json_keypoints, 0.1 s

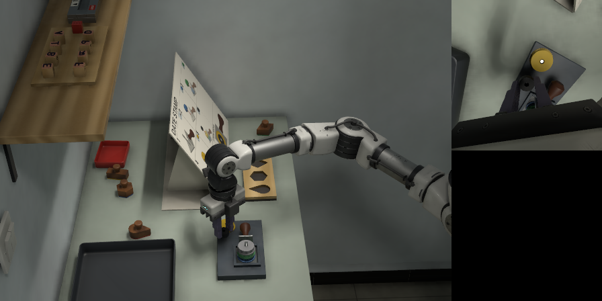R 823 -101 54, 1 1 -100, -75 -66 -1, 28. Base. Camera 757 1282 1351, 3 -80 -60, -100 -2 -3
{"arm": {"points": [822.0, -101.8, 174.4, 840.7, -84.6, 54.7, 805.1, -116.4, 54.1]}, "base": [0.0, 0.0, 0.000]}

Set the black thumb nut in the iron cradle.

{"arm": {"points": [822.0, -101.8, 158.4, 846.3, -79.7, 38.8, 799.5, -121.4, 38.1]}}
